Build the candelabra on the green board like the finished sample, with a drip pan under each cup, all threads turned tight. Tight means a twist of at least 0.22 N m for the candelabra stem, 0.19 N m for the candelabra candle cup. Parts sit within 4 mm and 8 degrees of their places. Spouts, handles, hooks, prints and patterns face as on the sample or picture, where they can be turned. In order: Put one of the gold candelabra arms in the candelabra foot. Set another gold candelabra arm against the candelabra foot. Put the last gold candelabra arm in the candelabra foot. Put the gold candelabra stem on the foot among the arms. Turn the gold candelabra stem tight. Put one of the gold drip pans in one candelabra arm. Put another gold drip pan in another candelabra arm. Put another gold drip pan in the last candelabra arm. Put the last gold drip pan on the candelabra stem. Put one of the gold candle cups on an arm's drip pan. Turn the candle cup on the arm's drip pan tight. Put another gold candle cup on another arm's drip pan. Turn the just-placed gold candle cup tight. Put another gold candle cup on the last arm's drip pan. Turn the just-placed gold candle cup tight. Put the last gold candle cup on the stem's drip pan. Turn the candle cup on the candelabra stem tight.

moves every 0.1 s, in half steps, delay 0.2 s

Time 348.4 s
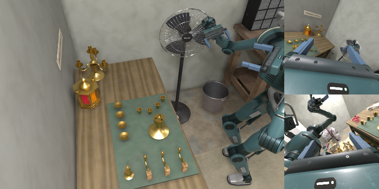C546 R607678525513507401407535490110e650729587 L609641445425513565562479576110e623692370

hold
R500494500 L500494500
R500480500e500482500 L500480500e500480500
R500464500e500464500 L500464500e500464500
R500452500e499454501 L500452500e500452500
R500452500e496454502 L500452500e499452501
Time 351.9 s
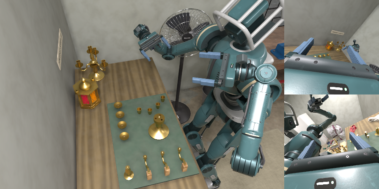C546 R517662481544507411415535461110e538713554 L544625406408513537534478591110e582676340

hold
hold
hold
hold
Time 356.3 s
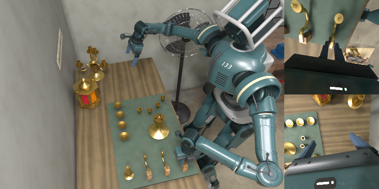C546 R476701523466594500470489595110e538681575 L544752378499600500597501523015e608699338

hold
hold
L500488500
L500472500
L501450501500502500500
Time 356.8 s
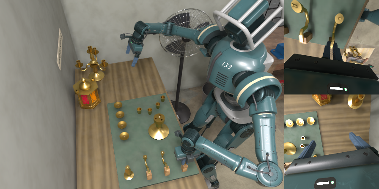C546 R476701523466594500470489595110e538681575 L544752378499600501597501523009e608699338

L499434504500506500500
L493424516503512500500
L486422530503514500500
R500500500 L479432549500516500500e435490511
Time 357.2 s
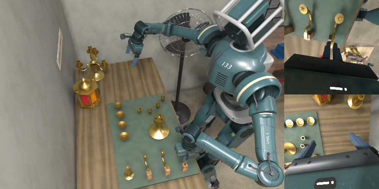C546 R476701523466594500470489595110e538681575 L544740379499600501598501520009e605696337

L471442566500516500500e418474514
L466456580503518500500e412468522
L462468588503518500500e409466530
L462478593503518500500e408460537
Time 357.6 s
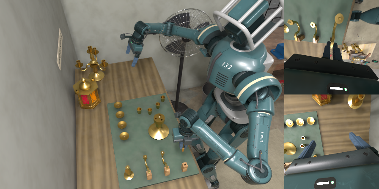C546 R476701523466594500470489595110e538681575 L539726391499600501600501508009e588691341

L461480595501518501500e411456543
L461482595501518501500e417456548
L461482595503518500500e421464558
L462484593503518500500e429480565
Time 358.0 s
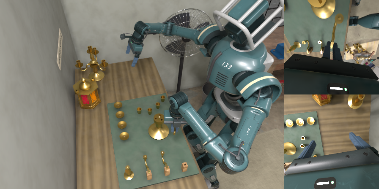C546 R476701523466594500470489595110e538682575 L531722408500600502600500496009e573685347

L462488593503518500500
L462496591503518503500
L466504583503518503500
L477514557501512501500
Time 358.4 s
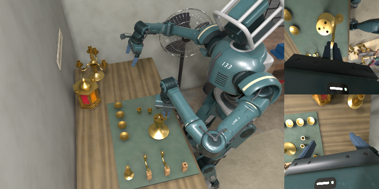C546 R476701523466594500470489595110e538681575 L522719430500600504598500481009e554679366

L487520532503508500500
L496516513
L500506503
L500500500500500500500
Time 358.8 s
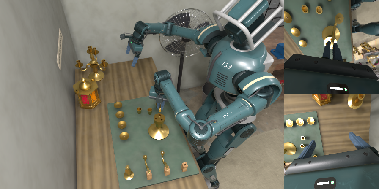C546 R476701523466594500470489595110e538681575 L517722441500600505596501473009e550681373

hold
L500502500
L503514500
L506526500500500497500
L504528498
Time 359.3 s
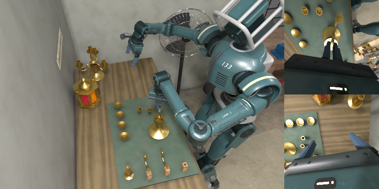C546 R476701523466594500470489595110e538681575 L517723441500600505596501473009e550681373

L501522499
L500514500
hold
hold
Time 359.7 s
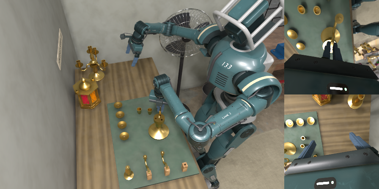C546 R476701523466594500470489595110e538681575 L518728441501600505596500473009e550684373

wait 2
L500502500
L500504500
L500508500
L500510500
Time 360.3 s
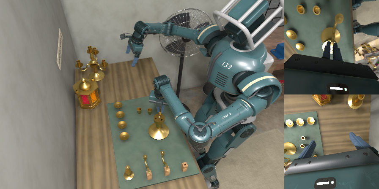C546 R476701523466594500470489595110e538681575 L518729441501600505596500473009e550684373

L500510500
L500510500
L500508500
L500508500
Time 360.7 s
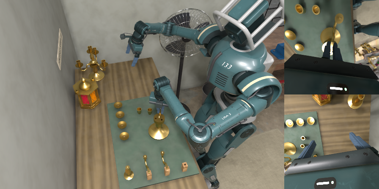C546 R476701523466594500470489595110e538681575 L518731441501600504596500473009e551685373

L500510500
L500510500
L500510500
L500510500
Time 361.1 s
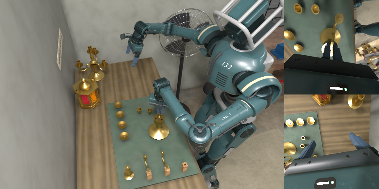C546 R476701523466594500470489595110e538681575 L518734441501600505596500473009e551686373

L500510500
L500500500
hold
hold
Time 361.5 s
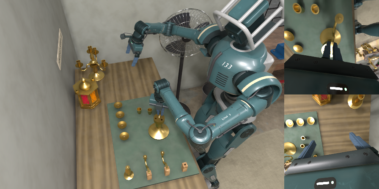C546 R476701523466594500470489595110e538681575 L518735441501600505596500473009e551687373

hold
hold
hold
L500500500500500500515
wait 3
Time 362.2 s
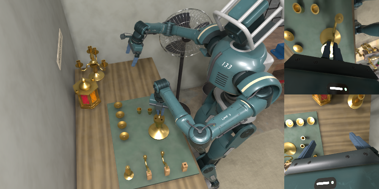C546 R476701523466594500470489595110e538681575 L518735441501600504596500473020e551687373

hold
hold
L500480500
L501462499499498499500
L501452487499494499500
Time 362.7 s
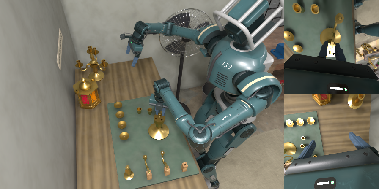C546 R476701523466594500470489595110e538682575 L518733441501600505596500473024e551686373

L502454472500490500510
L504470443497486500500
L504492419497484500500
L505512406499482499500
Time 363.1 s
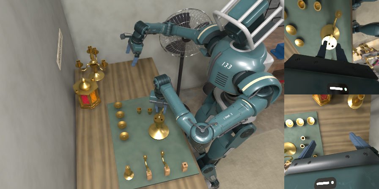C546 R476701523466594500470489595110e538681575 L518724435501600503598500480034e553682368

L507526405499480499500
L507532405497480500500
L507534405497480500500
L505534404497480500500
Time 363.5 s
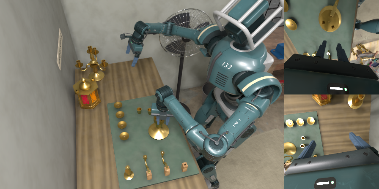C546 R476701523466594500470489595110e538681575 L520728417501600503600499492034e561682357

L505534404499480499500
L504534405497480500500
L505534406497480500500
L507532411497482500500
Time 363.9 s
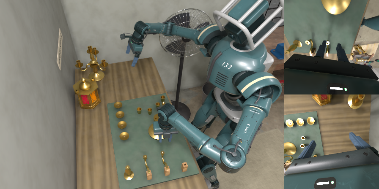C546 R476701523466594500470489595110e538681575 L521735396501600502600499507034e574684346

L505530415499484501500
L505522433499488501500
L503514456499490499500
L501506479
